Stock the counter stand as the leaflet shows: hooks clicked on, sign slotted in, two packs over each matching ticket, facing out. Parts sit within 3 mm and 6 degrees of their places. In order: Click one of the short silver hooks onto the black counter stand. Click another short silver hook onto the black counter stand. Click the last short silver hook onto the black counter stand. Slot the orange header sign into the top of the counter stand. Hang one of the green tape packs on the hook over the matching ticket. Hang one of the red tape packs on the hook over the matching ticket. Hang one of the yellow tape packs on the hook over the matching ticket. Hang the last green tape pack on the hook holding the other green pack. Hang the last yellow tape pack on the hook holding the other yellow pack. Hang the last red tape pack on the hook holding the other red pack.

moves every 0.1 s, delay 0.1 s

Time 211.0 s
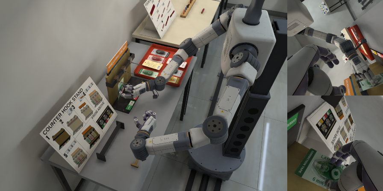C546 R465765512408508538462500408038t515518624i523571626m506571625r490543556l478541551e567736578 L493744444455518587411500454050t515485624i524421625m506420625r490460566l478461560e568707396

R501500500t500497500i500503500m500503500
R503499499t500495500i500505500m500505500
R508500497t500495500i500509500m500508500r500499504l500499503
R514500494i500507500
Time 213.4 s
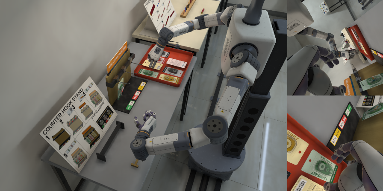C546 R515773592486595527453518413053t515512624i524580626m506581625r490541566l479539560e600723642 L493744444455518587411500454050t515485624i524421625m506420625r490460566l478461560e568707396

R504509576486498485500
R502511572485496485500
R500512563484494485500
R499512548484492486500
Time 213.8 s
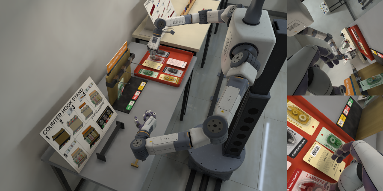C546 R516777620505600508460509409053t515512624i524580626m506581625r490541566l479539560e600719644 L493744444455518587411500454050t515485624i524421625m506420625r490460566l478461560e568707396

R499510530487492489500
R499507516492494493500
R500504506496497496500
hold
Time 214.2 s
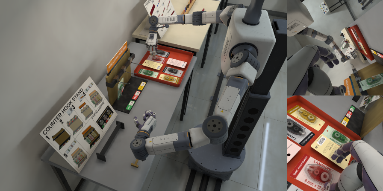C546 R516780627516599495468500405053t515512624i524580626m506581625r490541566l479539560e591719639 L493744444455518587411500454050t515485624i524421625m506420625r490460566l478461560e568707396

hold
hold
hold
R501506500
R503514500501501500500
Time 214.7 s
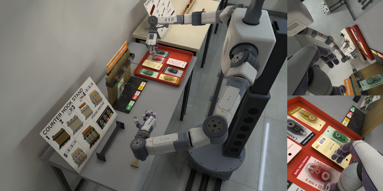C546 R516780627516598495468500405053t515512624i524580626m506581625r490541566l479539560e590719639 L493744444455518587411500454050t515485624i524421625m506420625r490460566l478461560e568707396

R505522500500502500500
R506526500500503501500
R504523499
R503519499
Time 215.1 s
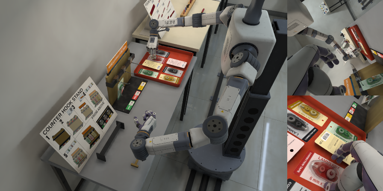C546 R518789627516599494466500406053t515512624i524580626m506581625r490541566l479539560e591722638 L493744444455518587411500454050t515485624i524421625m506420625r490460566l478461560e568707396

R501511499
R501507499
R501503500
hold
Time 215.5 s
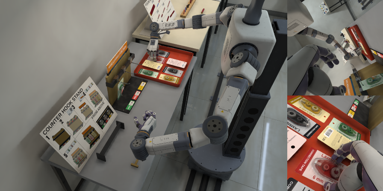C546 R519793627516599494466500406053t515512624i524580626m506580625r490541566l479539560e591724636 L493744444455518587411500454050t515485624i524421625m506420625r490460566l478461560e568707396

Rt500506500i500494500m500494500
Rt501504500i500498500m500498500
Rt501517498i500492499m500492498r500500498l500500498
Rt503531492i499485497m500486496r500500497l500500497
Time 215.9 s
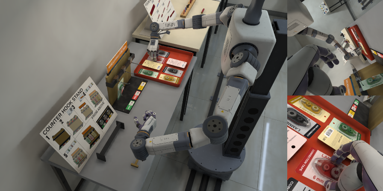C546 R519793627516599494466500406043t515518624i524577625m506577625r490541566l479539559e592724636 L493744444455518587411500454050t515485624i524421625m506420625r490460566l478461560e568707396

Rt504540486i498479495m499480494
Ri498480495m499481494r500500497l501500497
Rt503536487i498479495m499480494r500500497
Rt503537486l501501498
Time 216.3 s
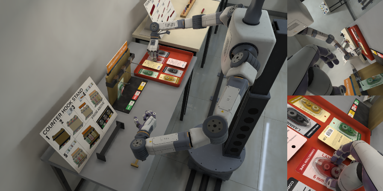C546 R519793627516599494466500406037t516523624i523574625m506574624r490541562l479539556e592724636 L493744444455518587411500454050t515485624i524421625m506420625r490460566l478461560e568707396

R500498500t503536486r500500497l500500498
R500494500t503534488i498481496m500483495l500500498
R500488500t503530490i499484496m500485495r500501497l500500498
R500480500t502527492i499485497m500486496r500501497l500501498
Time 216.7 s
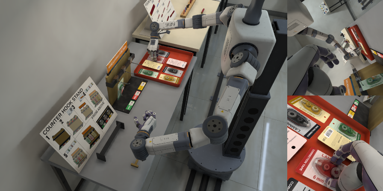C546 R519792627516599495466500406037t515522624i523574625m506574625r490540559l479540554e592724637 L493744444455518587411500454050t515485624i524421625m506420625r490460566l478461560e568707396

R500475499t502524493i499487497m499488496
R500475500t501522494i499489498m499489497r499501498l500501499
R500481500t501520495m499490497l500501499
R500489500t501519495i499490498
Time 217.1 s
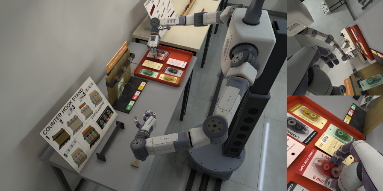C546 R519782627515599495466500406037t515522624i524574625m506574625r490542556l478541552e594721640 L493744444455518587411500454050t515485624i524421625m506420625r490460566l478461560e568707396

Rt502521495i499489498r500501499l500501499
Rt502522494m500489497
Rt502526492i498486497m500487496
Rt502528492m500486496
Rt503531490i498483496m499484495
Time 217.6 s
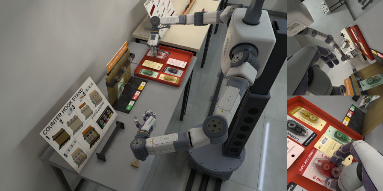C546 R519781627516599494465500406037t515522624i523574625m506574625r490543556l478542551e595721641 L493744444455518587411500454050t515485624i524421625m506420625r490460566l478461560e568707396

hold
hold
Rt503530490i499484496
Rt502529492i499485497m500486496
Rt502527492
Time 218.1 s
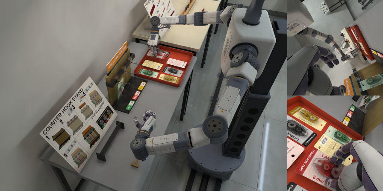C546 R519781627516599494465500406037t515521624i523573625m506573625r490543556l478542551e595721641 L493744444455518587411500454050t515485624i524421625m506420625r490460566l478461560e568707396

Rt502526493i499486497m500487496
Rt502524493i499487497m500488496
R501497498501500500500t501521495i499489498m500489497
R502492495503500502500t501520495i499490498m500490497
R504485488505500505500e518493513
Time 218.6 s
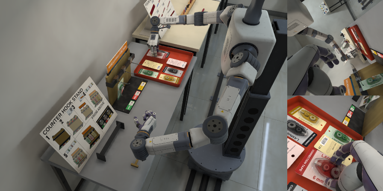C546 R519781627515599495466501406037t515521624i524573626m507573625r490543556l478542551e596720641 L493744444455518587411500454050t515485624i524421625m506420625r490460566l478461560e568707396

R506477477507500509500
R509473465508500511500t502522495i499489498m499489497
R511472453509500513500t502525493i498487497m499488496
R512476444508499513500t502527493m499487496
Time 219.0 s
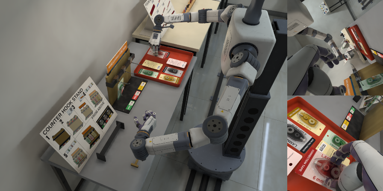C546 R521772617504600505465506406037t515521624i524573626m506573625r490543556l478542551e606717648 L493744444455518587411500454050t515485624i524421625m506420625r490460566l478461560e568707396

R511479437508499513500
R509482436507499512500t502527492i499486497
R507484435506499512500
R504487435506499512500
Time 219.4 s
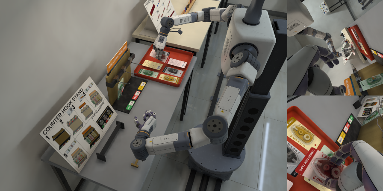C546 R525764594487598516465511407037t515521624i523573626m506573625r490543556l478542551e608718648 L493744444455518587411500454050t515485624i524421625m506420625r490460566l478461560e568707396

R502489434506498513500t502526493i499487497
R499490435506498514500
R496492434505498514500
R491494436505499515500t502524493i499488497m500488496
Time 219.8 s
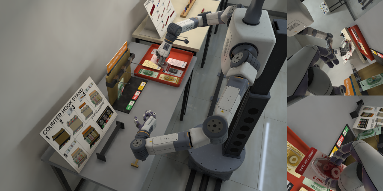C546 R525760569469592523465512407037t515521624i524573626m506573625r490543556l478542551e598726638 L493744444455518587411500454050t515485624i524421625m506420625r490460566l478461560e568707396

R487495436506499516500t502523494m500488497
R481497439506499519500m500489497
R476498441506498521500m500488497
R469501446506498523500t502524494
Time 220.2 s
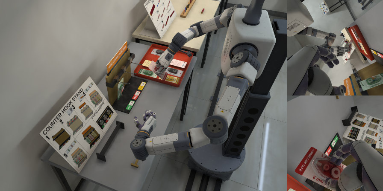C546 R518758545450581529463511408037t515521624i524573625m506573625r490543556l478542551e586736620 L493744444455518587411500454050t515485624i524421625m506420625r490460566l478461560e568707396

R462503454507499526500
R457507465507499528500
R458508478506499529500e498512475
R465508489505499525500
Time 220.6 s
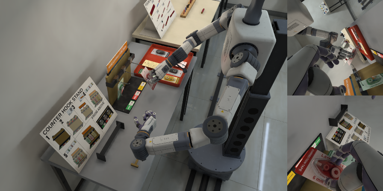C546 R503758528426557535462506408037t515521624i524573625m507573625r490543556l478542551e582742605 L493744444455518587411500454050t515485624i524421625m506420625r490460566l478461560e568707396

R475507497504499519500t502523494i499489498
R486505501502499512500
hold
R498502502
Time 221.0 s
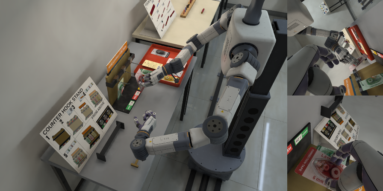C546 R494759526414537536462501408037t515521624i524573625m507573625r490543556l478542551e584745603 L493744444455518587411500454050t515485624i524421625m506420625r490460566l478461560e568707396

hold
R499501501501500500500
hold
hold
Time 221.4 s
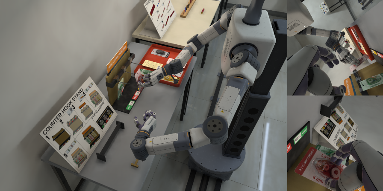C546 R493759527414537536462501408037t515521624i524573625m507573625r490543556l478542551e584745603 L493744444455518587411500454050t515485624i524421625m506420625r490460566l478461560e568707396

hold
hold
R500499500
R499499501
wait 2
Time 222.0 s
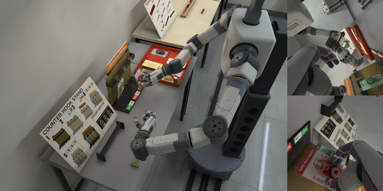C546 R493759527414537536462501408037t515521624i524573625m507573625r490543556l478542551e583745603 L493744444455518587411500454050t515485624i524421625m506420625r490460566l478461560e568707396

hold
R499502500500501501500t503524494m499488496
R497503501500501502500
R495505502
R493506504
